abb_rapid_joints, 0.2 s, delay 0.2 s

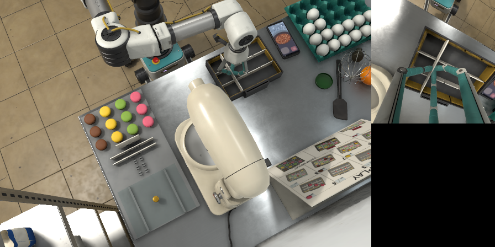R joints 108 11 -94 95 102 -87 -1, 563 105 50, -1 2 -100, 10 99 2, 0, tips 0 -7 198, 5 3 198, -3 4 198. Torso joints 282. Base. Camera 966 -276 1189, -26 11 -96, 48 87 -3
MoveAbsJ [107.8,10.6,-93.6,94.8,102.4,-86.7,-0.7], vmax, fine, tool0;
g_MoveTo 0.0;
Set_thumb [0.0,-7.0,198.4];
Set_index [5.2,3.1,198.5];
Set_middle [-2.6,3.7,198.5];
Set_torso [282.5];
Set_base [0.0,0.0,0.0];

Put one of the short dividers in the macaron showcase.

MoveAbsJ [107.4,10.5,-94.9,95.0,101.9,-85.4,-0.7], vmax, fine, tool0;
g_MoveTo 20.8;
Set_thumb [0.0,11.0,191.3];
Set_index [-16.5,-10.0,187.4];
Set_middle [17.8,-9.9,187.5];
Set_torso [283.8];
